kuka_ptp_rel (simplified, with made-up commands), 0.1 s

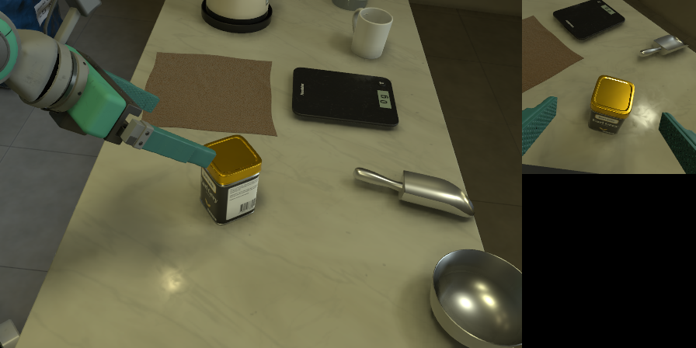R joints 16 88 -75 113 -97 58 10, 502 494 198, 7 73 -68, 100 -5 5, 128. Camera 929 216 636, -48 51 -71, 66 75 10

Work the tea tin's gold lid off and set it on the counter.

PTP_REL {A1 0.05, A2 -0.98, A3 -0.45, A4 0.51, A5 -2.36, A6 -0.96, A7 2.61}
